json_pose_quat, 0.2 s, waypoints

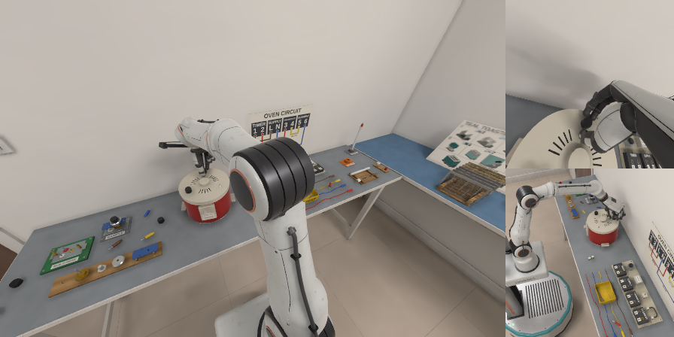R 710 97 175, -1 1 -100, 95 -31 -1, 33, tips 21 39 176, 34 93 178, 9 94 178, -14 57 94, -30 55 84. Camera 22 124 682, 73 -30 -61, -38 -92 0
{"arm": {"position": [0.710, 0.097, 0.175], "rotation": [0.007, -0.809, -0.587, 0.001], "gripper": 0.033, "thumb": [0.021, 0.039, 0.176], "index": [0.034, 0.093, 0.178], "middle": [0.009, 0.094, 0.178], "ring": [-0.014, 0.057, 0.094], "little": [-0.030, 0.055, 0.084]}}

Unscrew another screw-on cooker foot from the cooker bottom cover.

{"arm": {"position": [0.711, 0.097, 0.176], "rotation": [0.000, -0.891, -0.453, 0.004], "thumb": [0.022, 0.039, 0.176], "little": [-0.029, 0.055, 0.084]}}
